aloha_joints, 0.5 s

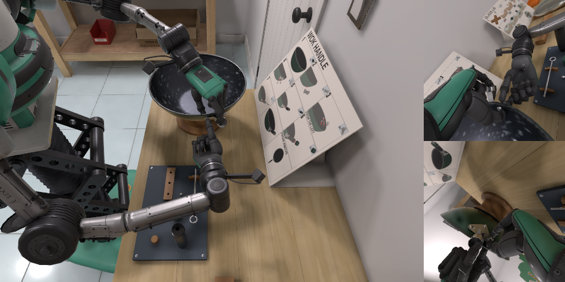R joints 12 27 -3 84 106 -84 91, 463 -152 133, 9 90 43, 8 42 -90, 0, tips 16 36 124, 16 57 126, 6 44 66, -10 42 59, -21 41 54. L joints 69 19 -78 95 56 -46 15, 476 -150 154, 11 -20 -97, -47 85 -23, 32, tips 14 -13 124, 15 -76 125, 6 -45 63, -10 -43 56, -22 -41 51. Torso joints 304. Base. Camera 341 -604 646, 17 60 -78, 96 -29 -1
[1.207, 0.331, -1.358, 1.650, 0.969, -0.806, 0.264, 0.33, 0.014, -0.013, 0.124, 0.015, -0.076, 0.125, 0.006, -0.045, 0.063, -0.010, -0.043, 0.056, -0.022, -0.041, 0.051, 0.205, 0.480, -0.049, 1.470, 1.843, -1.463, 1.588, 0.00, 0.016, 0.036, 0.124, 0.016, 0.057, 0.126, 0.006, 0.044, 0.066, -0.010, 0.042, 0.059, -0.021, 0.041, 0.054, 0.304, 0.000, 0.000, 0.000]

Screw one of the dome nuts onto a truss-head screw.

[1.208, 0.329, -1.358, 1.647, 0.972, -0.805, 0.261, 0.18, 0.016, -0.033, 0.121, 0.017, -0.061, 0.123, 0.006, -0.045, 0.064, -0.011, -0.043, 0.056, -0.022, -0.041, 0.052, 0.206, 0.477, -0.052, 1.475, 1.840, -1.458, 1.594, 0.00, 0.016, 0.043, 0.122, 0.017, 0.049, 0.123, 0.006, 0.044, 0.065, -0.010, 0.042, 0.058, -0.021, 0.041, 0.053, 0.304, 0.000, 0.000, 0.000]
